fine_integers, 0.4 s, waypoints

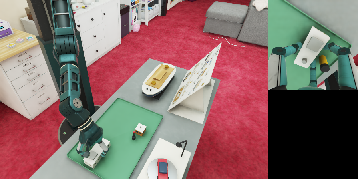R 548 -204 811, 0 0 -100, -94 -33 0, 65, tips 0 -44 153, 33 19 152, -34 20 152. Base. Camera 963 -355 1516, -56 51 -66, 67 74 1
54811,-20352,81145,25592,-18198,39,6477,0,-4421,15279,3326,1920,15245,-3416,1972,15240,0,0,0

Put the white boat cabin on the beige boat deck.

54859,-20287,81937,25876,-17736,271,4032,0,-3209,14986,1957,1128,14881,-2127,1182,14912,0,0,-2
